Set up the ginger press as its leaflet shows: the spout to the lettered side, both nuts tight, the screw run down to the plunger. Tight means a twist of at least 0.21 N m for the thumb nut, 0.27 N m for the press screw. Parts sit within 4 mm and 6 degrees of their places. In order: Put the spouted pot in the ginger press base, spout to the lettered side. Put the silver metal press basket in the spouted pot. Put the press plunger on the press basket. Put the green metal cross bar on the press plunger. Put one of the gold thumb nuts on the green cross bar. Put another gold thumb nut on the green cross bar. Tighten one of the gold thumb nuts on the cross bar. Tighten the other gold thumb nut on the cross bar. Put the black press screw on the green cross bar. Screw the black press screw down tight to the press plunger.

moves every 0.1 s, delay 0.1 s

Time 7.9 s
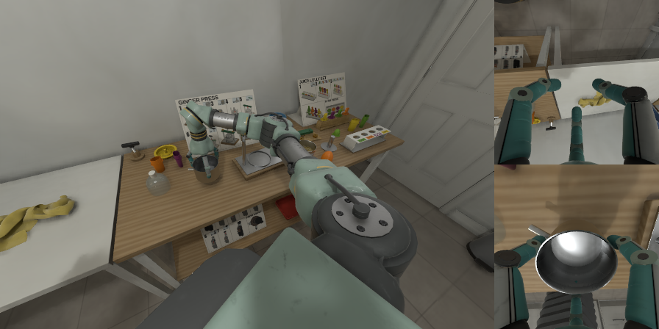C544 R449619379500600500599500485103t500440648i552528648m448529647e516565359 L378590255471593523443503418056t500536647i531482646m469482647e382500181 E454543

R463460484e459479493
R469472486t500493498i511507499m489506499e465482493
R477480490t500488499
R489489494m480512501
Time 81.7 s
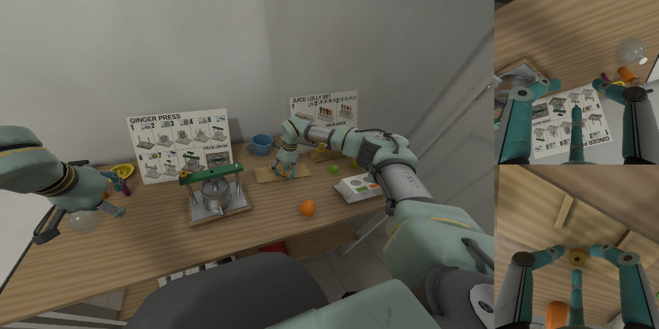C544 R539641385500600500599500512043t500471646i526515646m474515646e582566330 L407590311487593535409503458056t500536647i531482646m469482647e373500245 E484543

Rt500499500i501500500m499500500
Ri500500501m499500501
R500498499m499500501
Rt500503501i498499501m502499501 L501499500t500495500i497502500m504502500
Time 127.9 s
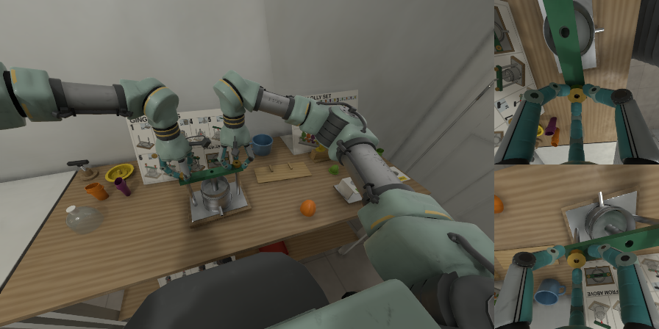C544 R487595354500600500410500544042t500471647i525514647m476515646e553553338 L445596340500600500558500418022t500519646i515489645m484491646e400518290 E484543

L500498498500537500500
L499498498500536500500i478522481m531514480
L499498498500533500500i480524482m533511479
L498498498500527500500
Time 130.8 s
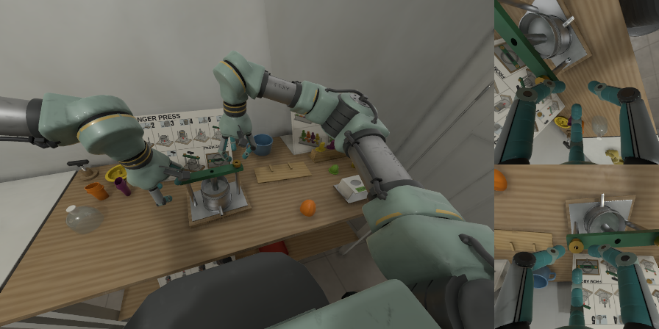C544 R487585354497600506403495525042t500471647i525514647m476515646e555545338 L441590321499597525526524407041t500529647i525486646m475486646e384510272 E484543

R500494498e498498500 L500494498e500496501
R500487498e498491500 L500487498e500489502
R500477498e498481500 L501478499e500480502
R501470499e498473500 L501470499e500474501
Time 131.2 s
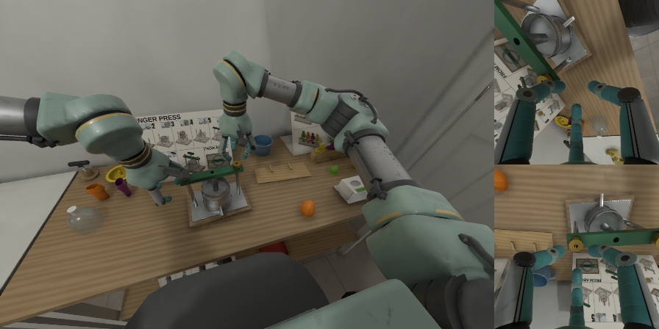C544 R487585354497600506403495525042t500471647i525514647m476515646e555545338 L441589321499597525526524407041t500529647i525486646m475485646e384509272 E484543

R501466499e498469500 L501466499e501472500
R501468499e498471500 L501468499e500473500
R500472499e498474500 L500472499e500475501
R500474499e498476500 L500475499e500476502
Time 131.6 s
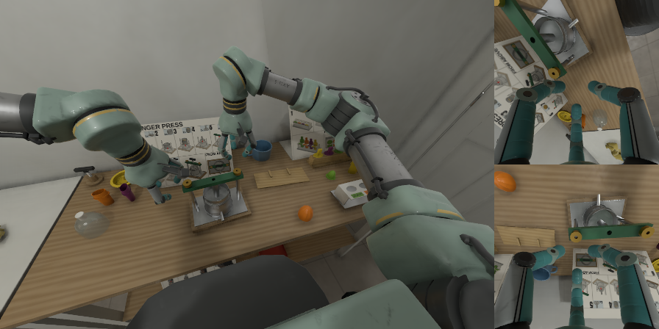C544 R487583354497600506403495525042t500471647i525514647m476515646e555545338 L441588321499597525526525407041t500529647i525486646m475485646e384510272 E484543

R500474499e498476500 L500474499e500476502
R501474499e499476500 L501474499e500476502
R501476498e499477500 L501476498e500478503
R501482498e499482501 L501482498e500481504
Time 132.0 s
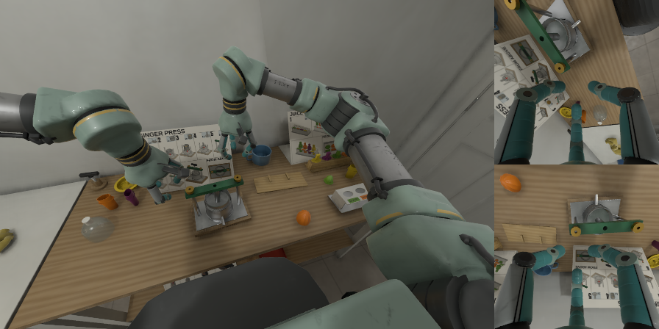C544 R487584354497600506403495525042t500471647i525514647m476515646e555544338 L441588321499597525526524407041t500529647i525486646m475485646e384509272 E484543

R500490498
hold
hold
hold
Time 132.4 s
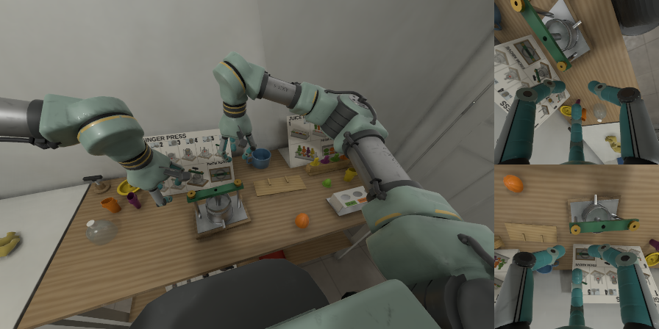C544 R487586354497600506403495525042t500471647i525514647m476515646e555546338 L441590321499597525526524407041t500529647i525486646m475485646e384510273 E484543

R501497499
hold
hold
B498503495
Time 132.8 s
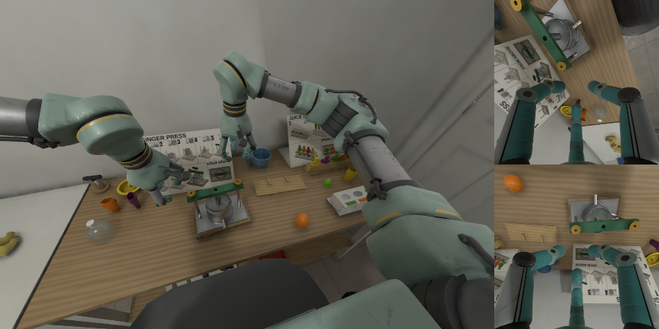C544 R487585354497600506403495525042t500471647i525514647m476515646e555546338 L441590321499597525526524407041t500529647i525486646m475485646e384510272 E484543

B496507487
B494511478
B491516470
B488521461
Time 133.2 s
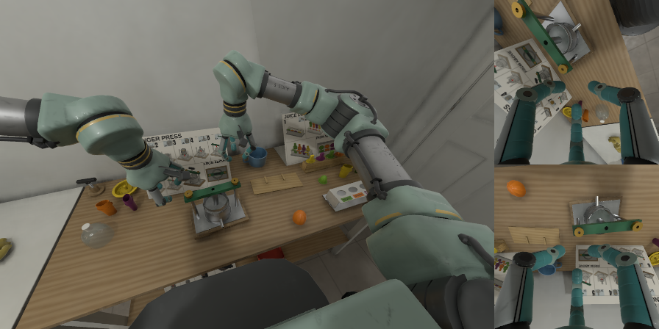C544 R487585354497600506403495525042t500471647i525514647m476515646e554545338 L441590321499597525526524407041t500529647i525486646m475485646e384509271 E484543

B486525453
B485529446
B483532439
B482536432
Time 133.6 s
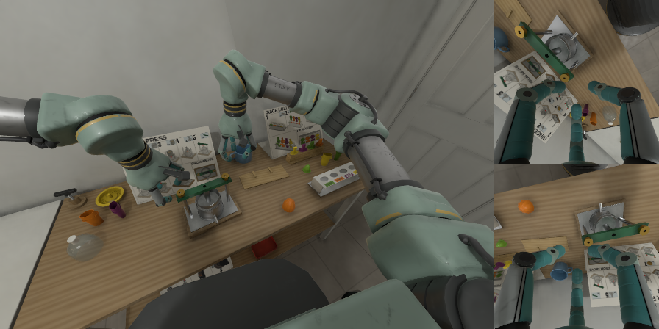C544 R487585354497600506403495525042t500471647i525514647m476515646e555545338 L441589321499597525526524407041t500529647i525486646m475485646e384509272 E484543

B480539427
B479541423
B478543420
B478545417
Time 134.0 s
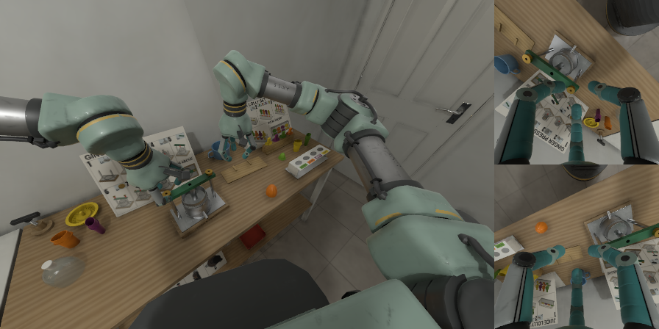C544 R487585354497600506403495525042t500471647i525514647m476515646e554546338 L441590321499597525526524407041t500529647i525486646m475485646e384509272 E484543

B477546414
B477546413
B477546414
B477546415
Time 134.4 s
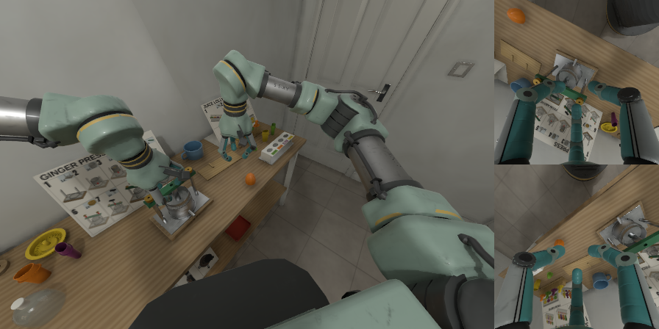C544 R487585355497600506403495525042t500471647i525514647m476515646e553546342 L441590321499597525526524407041t500529647i525486646m475485646e384510271 E484543

B478545417
B478543420
B479541424
B480538428
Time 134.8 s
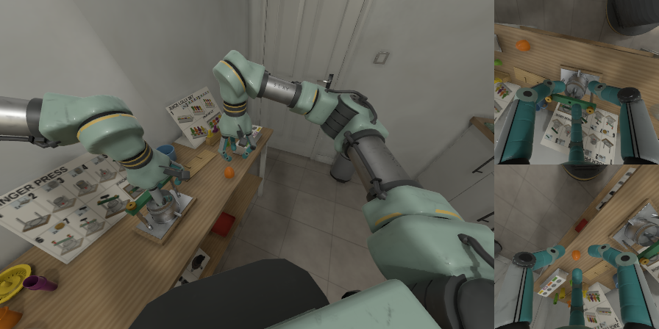C544 R487585355497600506403495525042t500471647i525514647m476515646e553546341 L441590322499597525526524407041t500529647i525486646m475485646e384510271 E484543

B482535434
B484532440
B485529447
B487524454
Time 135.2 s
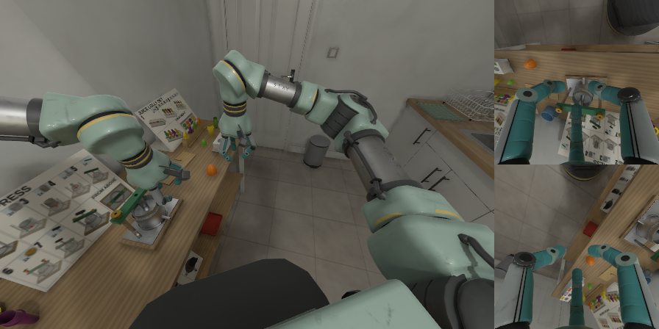C544 R487585355497600506403495525042t500471647i525514647m476515646e555546338 L441590322499597525526524407041t500529647i525486646m475485646e384510273 E484543

B489519462
B492515471
B494511480
B496506489
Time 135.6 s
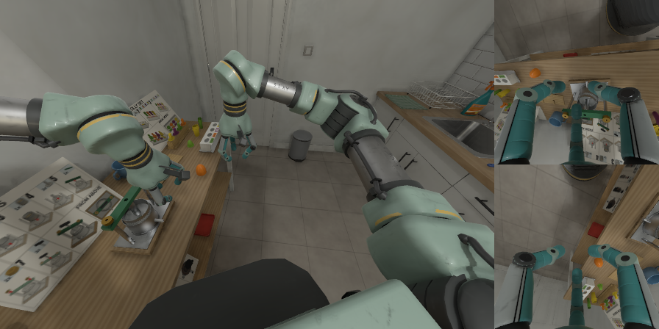C544 R487585355497600506403495525042t500471647i525514647m476515646e555546339 L441590322499597525526524407041t500529647i525486646m475485646e385510273 E484543

hold
hold
hold
E506500
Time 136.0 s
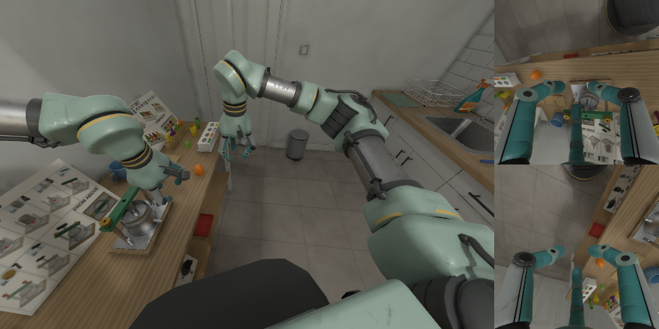C544 R487585354497600506403495525042t500471647i525514647m476515646e555546338 L441590321499597525526524407041t500529647i525486646m475485646e384510272 E484543

E525500
E556500
E591500
E621500
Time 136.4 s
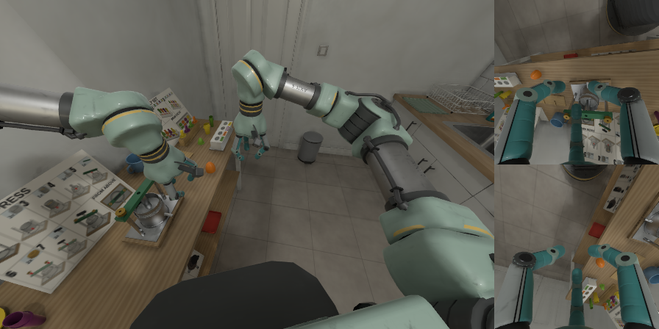C544 R509585354498600507409495542042t500471647i525514647m476515646e573545325 L458590330504597525509524403041t500529647i525486646m475485646e394509292 E494543

E641500
E648500
E643500
E624500
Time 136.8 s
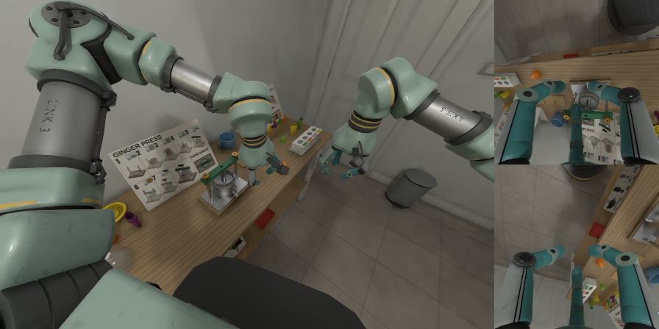C544 R577585325502600506449495586042t500471647i525514647m476515646e614545265 L521590333517597518453524415041t500529647i525486646m475485646e447509338 E529543

E594500
E557500
hold
hold
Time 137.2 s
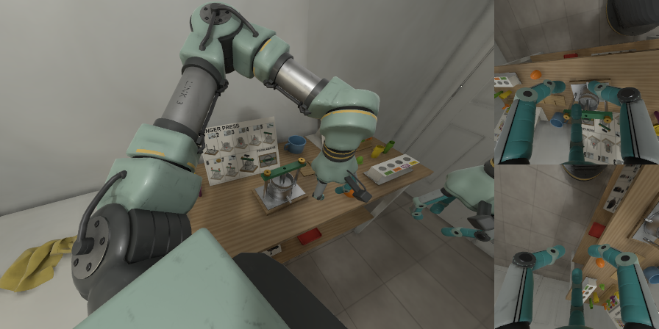C544 R603585295504600506478495597042t500471647i525514647m476515646e620546227 L552590320522597512429524434041t500529647i525486646m475485646e483509348 E546543

hold
hold
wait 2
L493500502499496500500t500504500i504498500m496498500
L486502505498492499500t500512500i511494500m489494500
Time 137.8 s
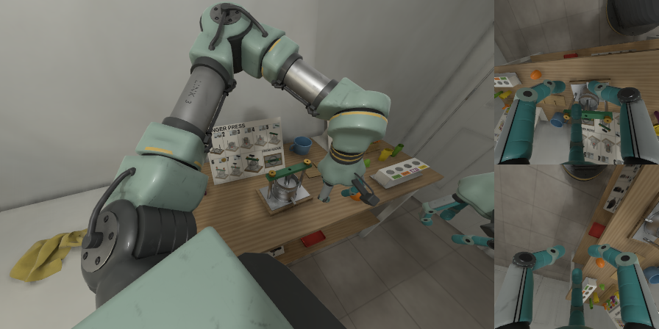C544 R604585293504600505480495598042t500471647i525514647m476515646e620546224 L554590319522597512428524435041t500529647i525486646m475485646e485509348 E548543

L477504509497486499500
L471506512496481499500
L466507514495478499500
L465507515495477499500
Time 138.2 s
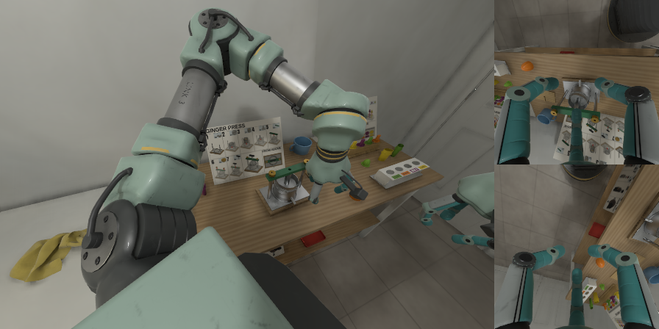C544 R604585293504600506480495598042t500471647i525514647m476515646e620546224 L545592323521597512443522421065t500541647i535480646m465480646e476512352 E548543

L464507514495477499500
L465507514495477498500
L465507514495477498500
L465507515496476499500
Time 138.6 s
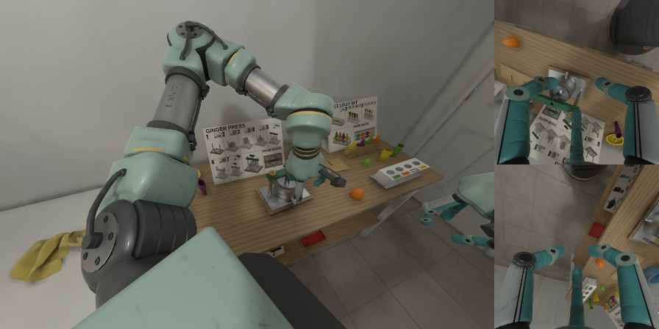C544 R604585293504600505480495598042t500471647i525514647m476515646e620546224 L533595329520597511468517407066t500541647i535480646m465479646e463517355 E548543

L465507515496477499500
L465507514496477499500
L465507514496477499500
L465507514496477499500
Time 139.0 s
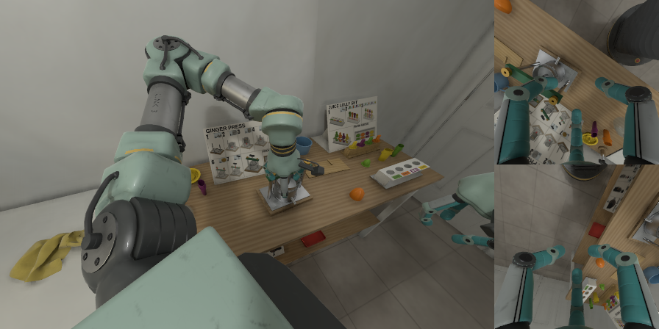C544 R604585293504600505480495598042t500471647i525514647m476515646e620546224 L521598334518598511495512401066t500541647i535480646m464479646e449523356 E548543

L465507514496476499500
L465507514496476499500
L466507514496477499500
L466507514496477499500
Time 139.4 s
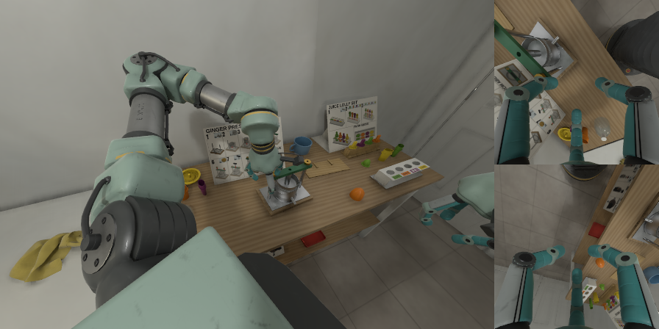C544 R604585293504600505480495598042t500471647i525514647m476515646e620546224 L509600340517598511523507403066t500541647i535480646m464479646e434531355 E548543

L466507514496477499500
L466507514497476499500e464529489
L465507514497476500500e464532488
L465507514497477500500
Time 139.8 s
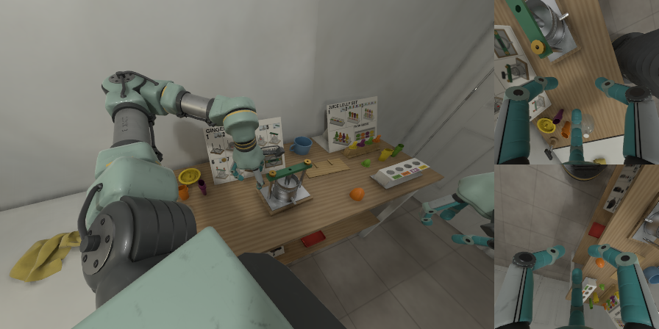C544 R604585293504600505480495598042t500471647i525514647m476515646e620545224 L498603345515598511549502413066t500541647i535480646m464479646e420541351 E548543

L465507514497477499500
L466507514497477499500
L466507514497476499500
L465506514497476499500
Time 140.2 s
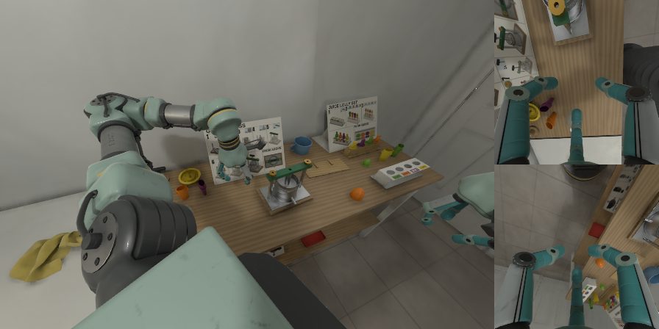C544 R605585293504600505480495598042t500471647i525514647m476515646e620545224 L487606350513599510569498428066t500541647i535480646m464479646e410549346 E548543

L465507514497476499500
L465507514497477500500
L466507514497477500500
L466507514498477500500
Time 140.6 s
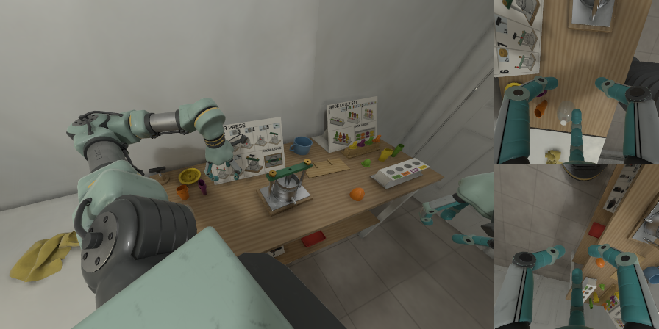C544 R605585293504600505480495598042t500471647i525514647m476515646e620546224 L474609356511599510588495453066t500541647i535480646m464479646e398559336 E548543

L466507514498476499500e483519479
L465506514498476499500e486519480
L465506514498476499500
L465507514498477500500
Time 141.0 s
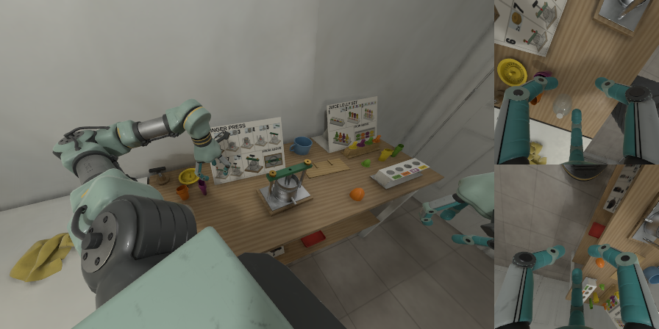C544 R605585293504600505480495598042t500471647i525514647m476515646e620546224 L462612362510599510598492480066t500541647i535480646m464479646e392566328 E548543

L465507514498477500500
L466507514498477500500
L466507514498476499500e492511485
L466507514498476499500e493511486
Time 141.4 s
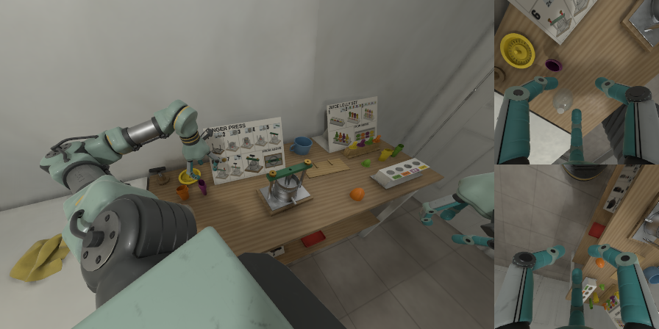C544 R605585293504600505480496598042t500471647i525514647m476515646e621546224 L451615366508599510600491504066t500541647i535480646m464479646e389569323 E548543

L465506514499476499500e495510488
L465506514499477500500e496509490
L465507514499477500500e496507491
L466507514499476500500e497505493
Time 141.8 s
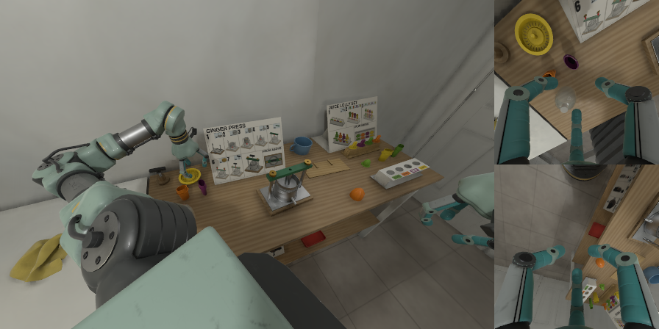C544 R605585293504600505480496598042t500471647i525514647m476515646e621546224 L439618372507599509594491532066t500541647i535480646m464479646e386573318 E548543

L466507515499476499500e498505494
L466506515499476499500e498501496
L465506514499477499500e497497496
L465506514499477500500e498497498
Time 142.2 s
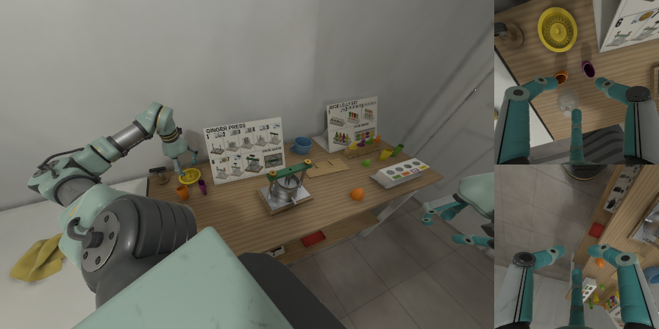C544 R605585293504600505480495598042t500471647i525514647m476515646e621546224 L426621378505599509579490561066t500541647i535480646m464479646e385574314 E548543

L465507514499477500500
L466507514499476500500
L466507514500476500500e500496502
L466506514500476500500
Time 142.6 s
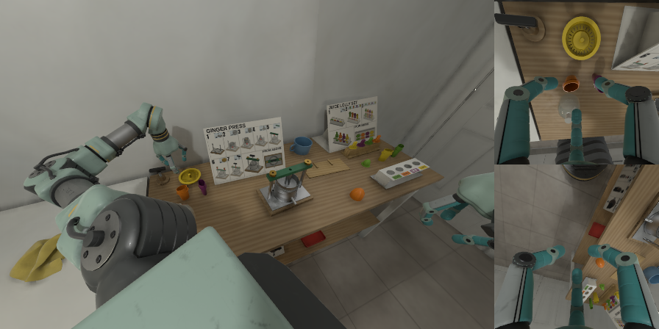C544 R605585293504600505480495598042t500471647i525514647m476515646e621546224 L416624383503600509562491578066t500541647i535480646m464479646e385574314 E548543

L465506514500476500500
L465506514500476499500
L465507514500477499500
L466507514500477499500
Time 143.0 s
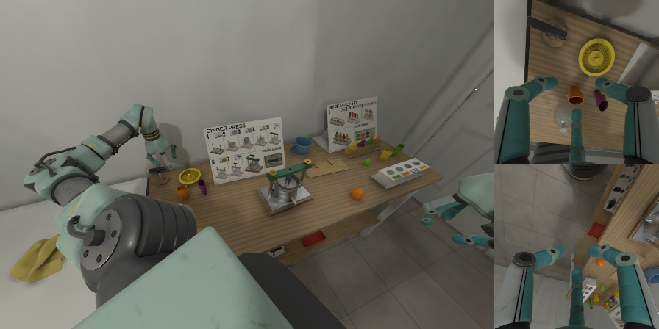C544 R605585293504600505480496598042t500471647i525514647m476515646e621546224 L403626388502600509537491593066t500541647i535480646m464479646e385573314 E548543

L466507514500477500500
L466507514500476500500
L466507514500476500500
L467509514500476500500
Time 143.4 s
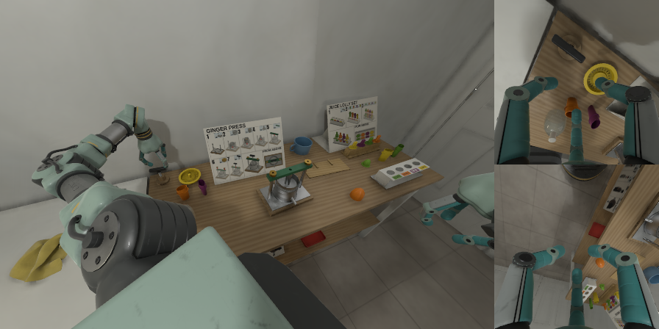C544 R605585293504600505480496598042t500471647i525514647m476515646e621546224 L392629394500600508509492599066t500541647i535480646m464479646e386573317 E548543

L469513512501477500500
L472516511501478500500
L480518507501483500500
L489517504501488500500
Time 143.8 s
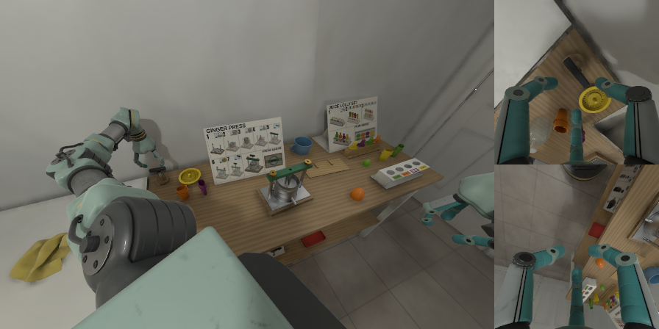C544 R605585293504600505480496598042t500471647i525514647m476515646e621546224 L380636399499600508480492598066t500541647i535480646m464479646e391573324 E548543

L496512500
L498506498500497501500
hold
hold
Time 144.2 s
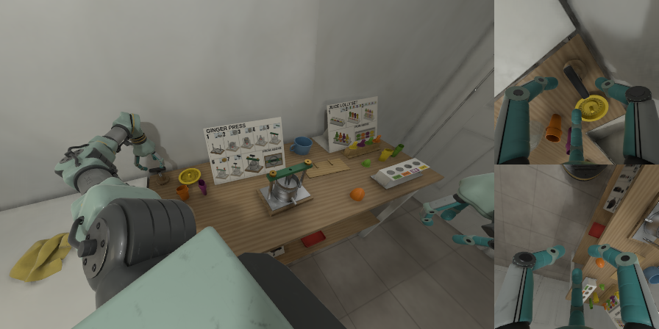C544 R605585293504600505480496598042t500471647i525514647m476515646e621546224 L379639399497600508474492596066t500541647i535480646m464479646e392574325 E548543

hold
hold
hold
L502497498
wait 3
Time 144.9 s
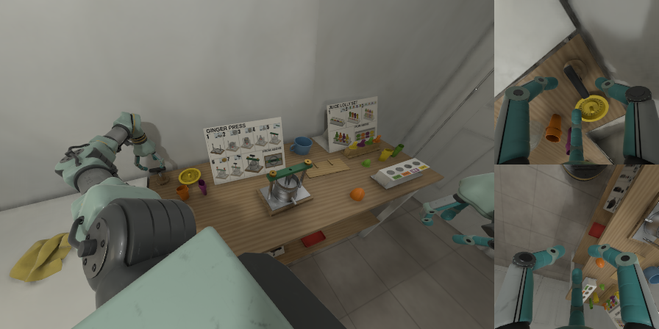C544 R605585293504600505480496598042t500471647i525514647m476515646e621546224 L379639399497600508474492596066t500541647i535480646m464479646e392574324 E548543

hold
L501503498t500495500i496502500m504502500
L501509498501499499500
L501516498t500495500m504502500
L501521498t500496500i496502500m504503500
